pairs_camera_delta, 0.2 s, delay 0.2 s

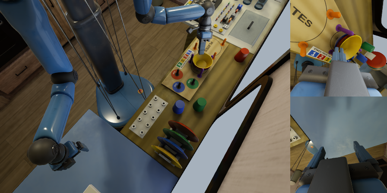R -288 250 696, 3 40 91, -75 62 -24, 94. L 330 -263 999, 6 82 58, 3 58 -82, 3. Base. Camera 1671, -3 -40 -91

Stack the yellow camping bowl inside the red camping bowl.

R: position x=+0 y=+0 z=+0 | L: position x=+0 y=+0 z=+0 grip=+47 | base forward=+0 left=+0 turn_left=+0.0
